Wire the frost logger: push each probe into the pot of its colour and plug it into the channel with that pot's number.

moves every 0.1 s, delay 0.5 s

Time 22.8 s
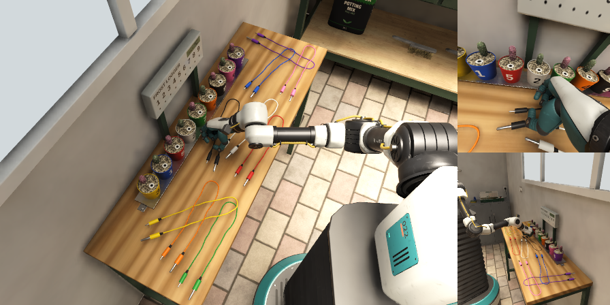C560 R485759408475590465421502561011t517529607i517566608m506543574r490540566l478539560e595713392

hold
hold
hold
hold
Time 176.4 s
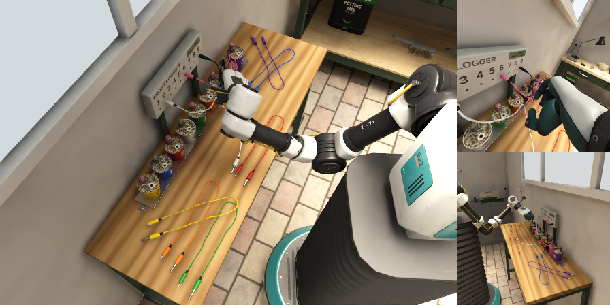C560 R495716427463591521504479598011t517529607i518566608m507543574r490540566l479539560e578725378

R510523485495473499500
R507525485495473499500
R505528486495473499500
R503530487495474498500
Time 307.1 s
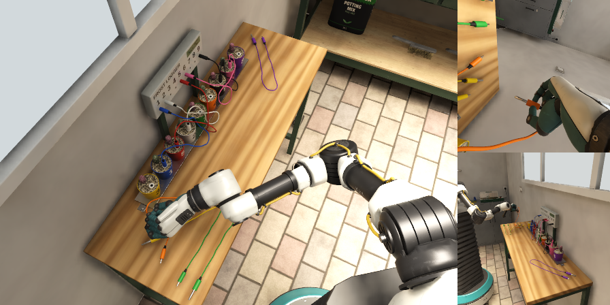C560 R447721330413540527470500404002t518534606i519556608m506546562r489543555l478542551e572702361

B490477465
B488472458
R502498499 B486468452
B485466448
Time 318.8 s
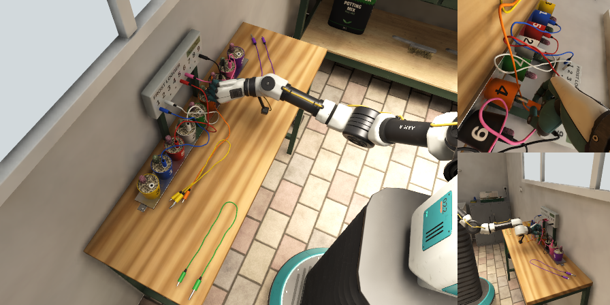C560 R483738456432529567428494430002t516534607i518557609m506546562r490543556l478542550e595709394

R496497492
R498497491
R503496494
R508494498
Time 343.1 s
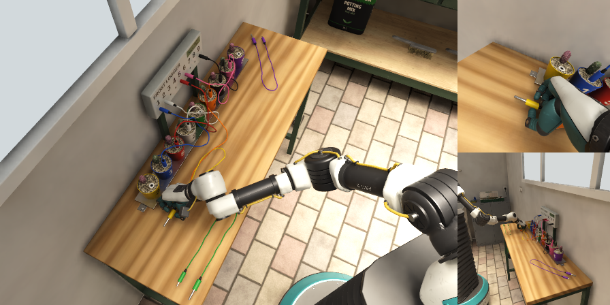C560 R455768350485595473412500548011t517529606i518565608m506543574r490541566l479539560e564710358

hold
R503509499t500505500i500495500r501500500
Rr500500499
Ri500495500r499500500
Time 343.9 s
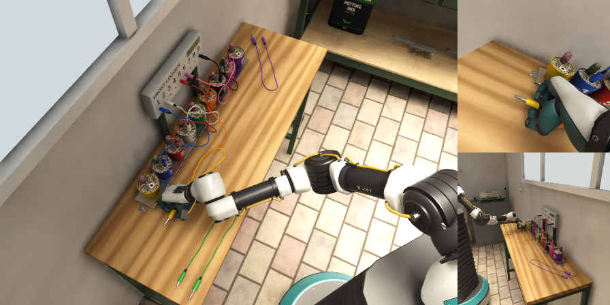C560 R455768350485596475412499547007t517531607i518563608m506543574r490540566l479539560e564710358

R504507499t503519488i504482487m500500497r501500497
R503499499t503521488i504481488m500500497l501500497
R503490499498501498500t503521488i504480488m500500497r500500497
R502480499500500499500m500500497r500500497l501500497
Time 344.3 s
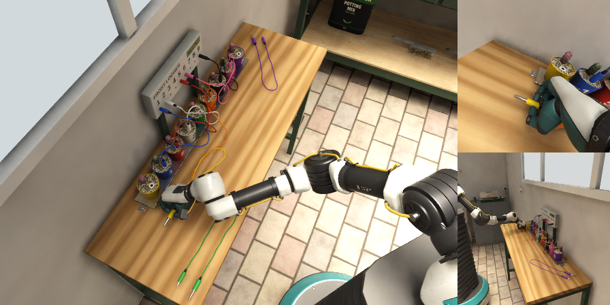C560 R455768350486596474412499547003t518534607i519559609m506543574r489540566l478539560e564710358

R502472499504498500500t502518490i503483490m500500497r500500497
R505469498510495500500t502514493i503487493m500500497r500500497l500500498
R508469498516492500500t501510495i501490495m500500497r500501497l500500498
R509468498521490500500t502513493i503487493m500500497l500500498
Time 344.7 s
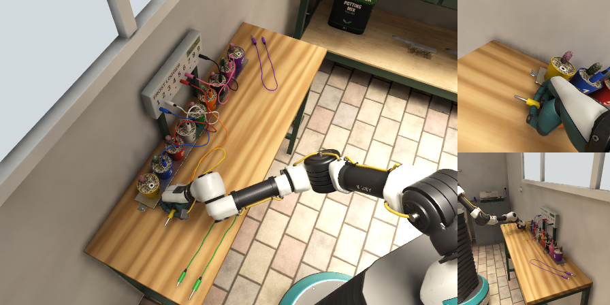C560 R455767350487596473412501548000t518535605i519557606m506544571r490540563l479539557e564709360

R509468499524489499500t502516491i503485491m500500497r500501498l500501498
R508468500525489499500t503518490i504483489m500501498
R508470501526488499500t503520488i504481487m500501498r499501499l500501499
R506473501525488499500t503522486i504480485m500501499l500501499
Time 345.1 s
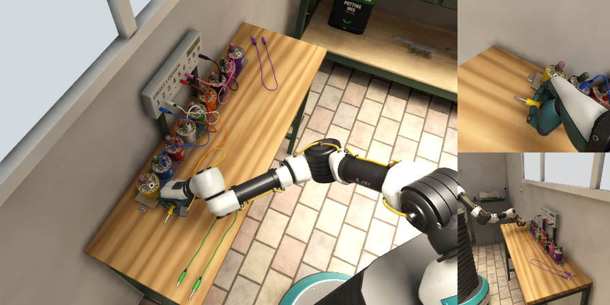C560 R457757350488598482410497543000t518535606i518557607m506544567r490540559l479539554e565704366

R504474502525489499500r499501499
R502477503525489499500t503518490i504483489m500501499r500501499l500501499
R500479504526488500500t502514493i502487492m500501498r500501498l500501499
R497482506526488500500t502509496i502491495l500501499
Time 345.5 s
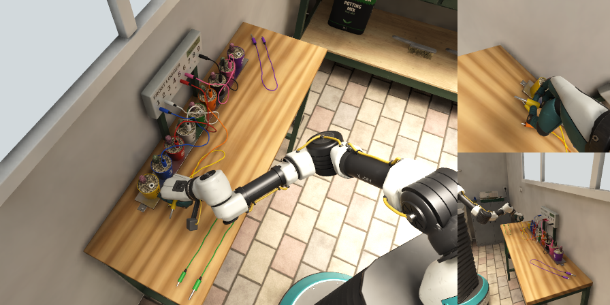C560 R460744352489598515404485525001t518535605i519557607m506544564r491541557l479540552e565702367

R495484507526488499500r500501499
R494487509525489499500m500500501r500501500
R492489510525489500500
R491491511526488500500
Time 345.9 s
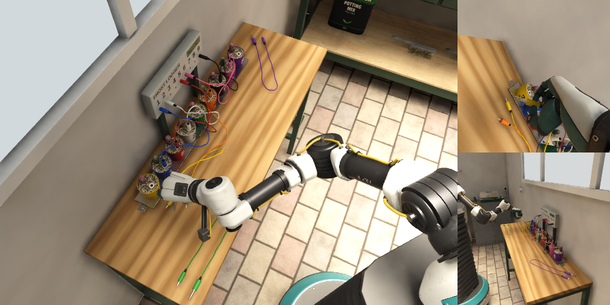C560 R462734354485587548402481502001t517535605i519557607m506545562r490542556l478541551e566705365

R488493512525488500500t502511494i501489493
R483496515523489500500l500500501
R476499518520491500500i501489494
R470506518513494500500t501510496i500490495
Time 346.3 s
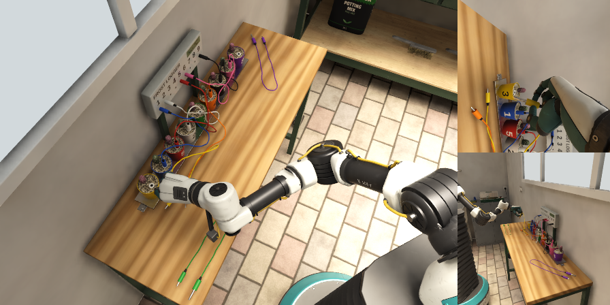C560 R459727359475564573403485479002t518535606i520557608m506546561r490543555l478542550e566707363

R468513516t502511495i500489494l501500500
R477519510t502513493i500487492m500499501
R489520504t503516491i502485490
R498513500t503518489i502483488
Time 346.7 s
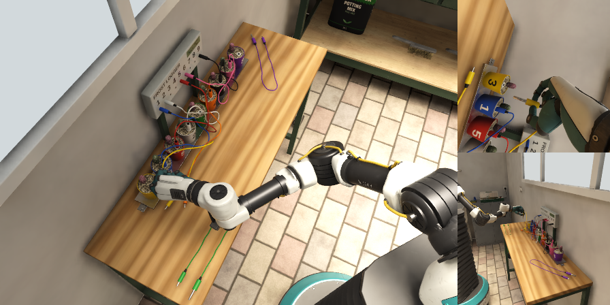C560 R452724366462536585408496460002t518535605i521557607m506546562r490543555l478542551e566708362

R501503499t502514493i503487492m500500499
Rt501509496i502491495
R501498500
hold
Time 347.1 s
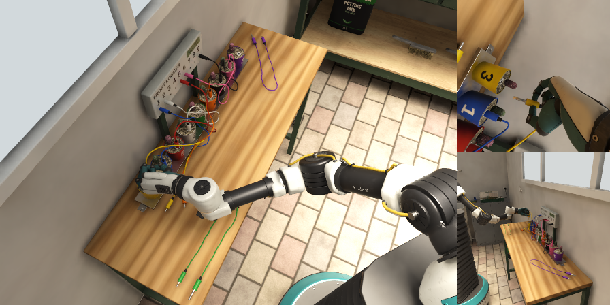C560 R440731372459529586410500457001t518535605i519557607m506545563r490543555l478542551e560710354

hold
hold
R498502494501500499500
R496507490
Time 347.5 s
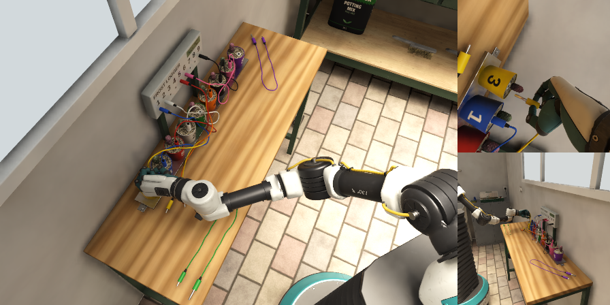C560 R440733372459529586410500457002t519535606i518557607m506545562r490543555l478542551e560711354

R496509491
R499509495
R500509498
R501509499
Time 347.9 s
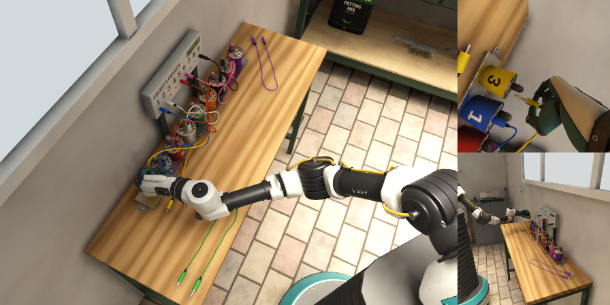C560 R440733372459529586410500457002t519535606i519557607m506545562r490543555l478542551e559711353

R501509500
R501509500
R501505499
Rt501512494i502488493m500500501
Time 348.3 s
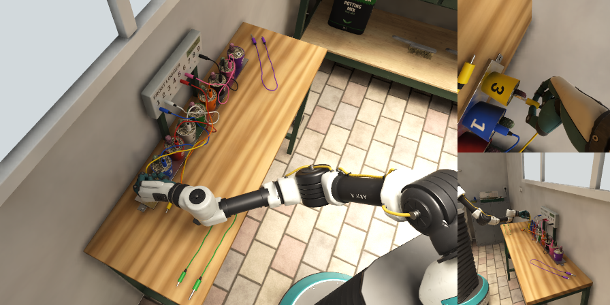C560 R439737369459529587410501457002t519535606i519557607m506545562r490543555l478542551e558713348

Rt502514493i503486491
Rt502516491i503484489
R501502500t503521487i505480486r500500501
R501504500t504526482i506476481
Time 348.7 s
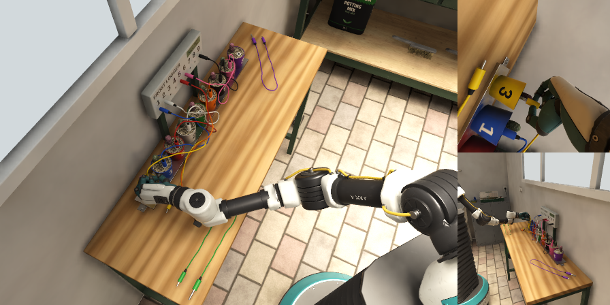C560 R438741369459529587410501457002t518535605i519558607m506545562r490543555l478542551e557714347

R501507499
R501508499t504526482i506475481
R501509499
R502512499
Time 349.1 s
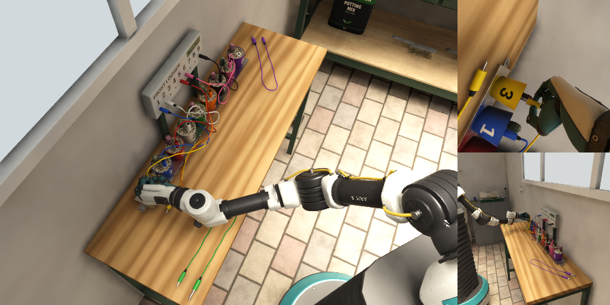C560 R438741369459529586410500457001t518535605i519557607m506545563r490543556l478542551e557714347

R502515499
R501518499
R501515499
R501513499
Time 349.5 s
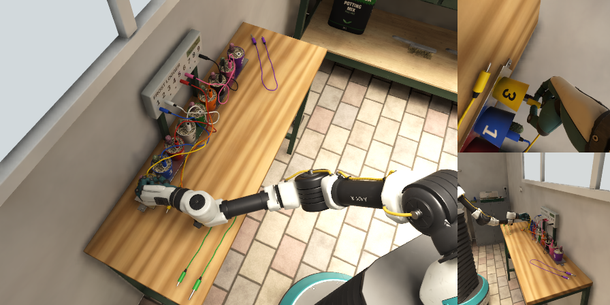C560 R438743369459529586410500457000t517536605i519558607m506545563r490543556l478542551e557714346

R501515499
hold
hold
R501513499
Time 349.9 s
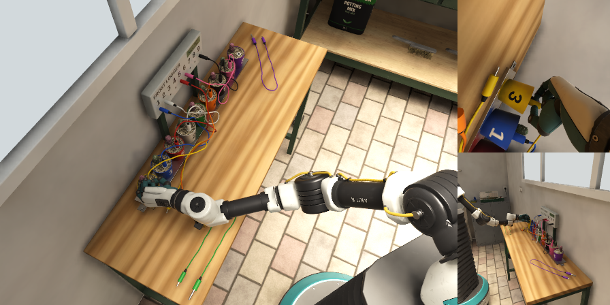C560 R439746369459529586410500457000t516536604i518558607m506545563r490543556l478542551e557714345

R501513499500500498500
R501511499t506520488i505479486
R501506499500500499500t502507497i501492497
R502501499500500500500t500499500i500501500
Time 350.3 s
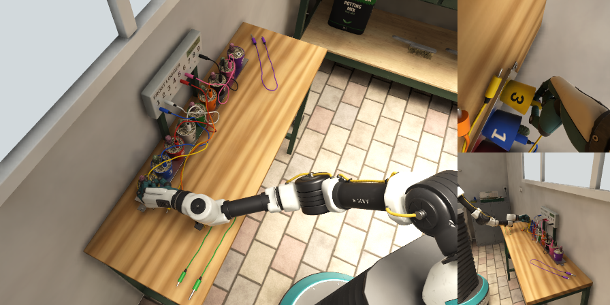C560 R439747369458529586410499457000t513537604i518558607m506545563r490543556l478542551e556714344

R501500499t501497500i500502500
Rt501495500i500504499
R501498499t503493502i500506499m500499505r500498503l500498504
R502496497t504493502i499505500m500499506r500499503l500499503
R505495493t503497501i499502500m500500506r500498506l501498505
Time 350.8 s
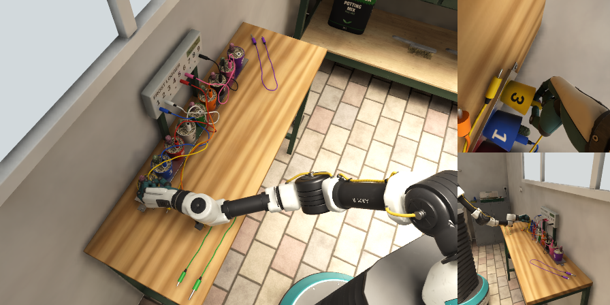C560 R439747369458530586410499456001t512536605i518559608m506545563r490543556l478542551e557714345

R507494488t502500500m500500506r500500504l500500503
R508492485t501502500m500500505r500500504l500500503
R509489483r500500502l500500502
R513485478496502500500m500500502r500500502
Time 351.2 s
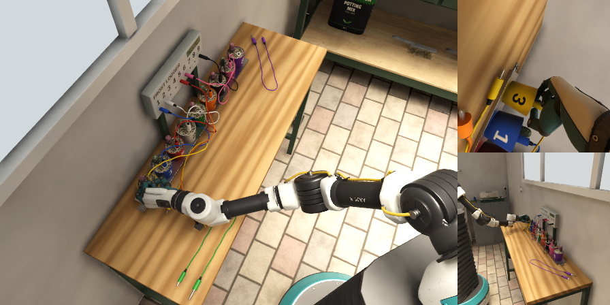C560 R439748369458529586410499456011t515528606i518565607m506544567r490542559l478541553e557715345

R518483474490504500500r500500502l500500501
R524485470484506500500l501500501
R528488467479508500500r500499501
R529491466476509500500r500499501
